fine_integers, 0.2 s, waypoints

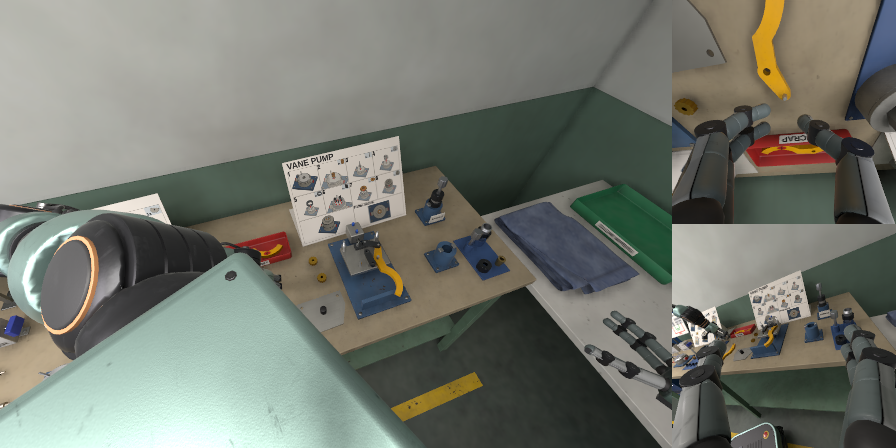R 599 -176 1147, 16 97 -16, 92 -21 -33, 126, tips 0 -75 146, 12 74 147, -12 74 147. L 220 475 948, 16 24 -96, -81 58 1, 29, tips 0 24 145, 12 -23 146, -12 -23 147. Base. Head 46 51. Camera 106 56 1701, 44 45 -77, 72 -70 0
59938,-17576,114747,-15847,-9401,-10125,12610,0,-7488,14559,1152,7362,14675,-1151,7362,14674,21954,47484,94788,-13106,25636,2132,2928,0,2363,14509,1152,-2278,14634,-1151,-2271,14656,0,0,0,7989,8834

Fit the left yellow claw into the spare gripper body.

59938,-17576,114747,-15841,-9401,-10136,12610,0,-7487,14559,1151,7360,14675,-1152,7360,14675,19074,40798,93988,-7141,28331,2691,3004,0,2353,14514,1152,-2267,14635,-1152,-2221,14626,6,42,-11,7952,8841
